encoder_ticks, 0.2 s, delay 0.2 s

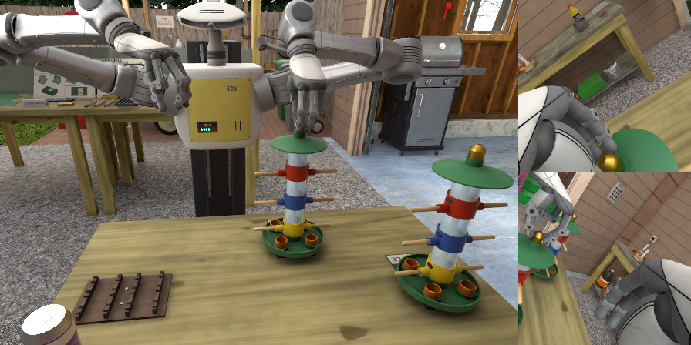R joints 100 85 -67 136 91 -48 40, 525 -128 382, 19 19 -96, 67 69 26, 38, tips 14 24 134, 26 78 135, 7 78 136, -11 43 71. L joints 91 66 -55 136 80 -97 90, 535 144 330, 0 0 -100, -100 -2 0, 20, tips 16 -33 134, 25 -69 135, 7 -69 135, -11 -43 71. Torso joints 573. Base. Camera 1180 -81 513, -89 19 -41, 20 98 1
3188,3015,1290,3600,3083,1499,2509,38,14,24,134,26,78,135,7,78,136,-11,43,71,3086,2802,1426,3601,2957,939,3070,20,16,-33,134,25,-69,135,7,-69,135,-11,-43,71,573,0,0,2048

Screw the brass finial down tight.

3188,3015,1290,3599,3084,1499,2507,38,14,24,134,25,78,135,7,78,136,-11,43,71,2985,2868,1526,3537,3103,1192,2499,1,17,-49,129,24,-62,133,7,-62,132,-11,-43,66,573,0,0,2048
